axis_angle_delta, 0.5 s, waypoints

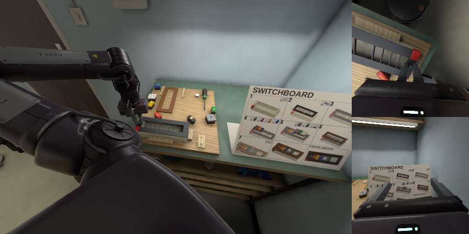R 495 -158 1146, 87 49 -7, 50 -86 11, 110. L 199 456 940, 0 0 -100, -85 53 0, 14. Base. Head 50 47. Camera 102 62 1365, 43 53 -73, 77 -64 0

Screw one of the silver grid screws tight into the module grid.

right position: 0.1 0.0 0.0
left position: 0.0 0.1 -0.1; rotation: -0.24 0.32 0.92 0.3; gripper: 0.0
base: 0.0 0.0 0.0
